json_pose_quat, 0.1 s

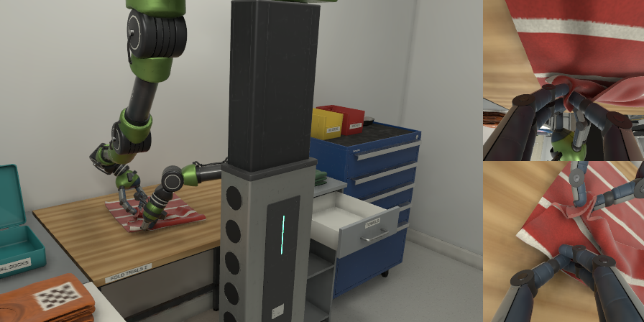R 380 103 821, 63 -12 -77, 35 -84 41, 0, tips 0 1 143, 12 2 146, -12 4 144. L 463 112 852, -58 10 -80, -18 -98 0, 0, tips 0 15 144, 12 -1 145, -12 -2 147. Base. Camera -925 799 1497, 73 -63 -28, -65 -76 3
{"right": {"position": [0.380, 0.103, 0.821], "rotation": [0.146, 0.908, 0.242, 0.308], "gripper": 0.000, "thumb": [0.000, 0.001, 0.143], "index": [0.012, 0.002, 0.146], "middle": [-0.012, 0.004, 0.144]}, "left": {"position": [0.463, 0.112, 0.852], "rotation": [0.027, -0.946, 0.086, 0.312], "gripper": 0.000, "thumb": [0.000, 0.015, 0.144], "index": [0.012, -0.001, 0.145], "middle": [-0.012, -0.002, 0.147]}, "base": [0.000, 0.000, 0.000]}

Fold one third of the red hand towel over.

{"right": {"position": [0.380, 0.102, 0.817], "rotation": [0.145, 0.909, 0.242, 0.308], "thumb": [0.000, 0.017, 0.133], "index": [0.012, -0.013, 0.137], "middle": [-0.012, -0.010, 0.138]}, "left": {"position": [0.470, 0.112, 0.848], "rotation": [0.026, -0.946, 0.086, 0.310], "thumb": [0.000, -0.005, 0.134], "index": [0.012, 0.013, 0.137], "middle": [-0.012, 0.016, 0.137]}}
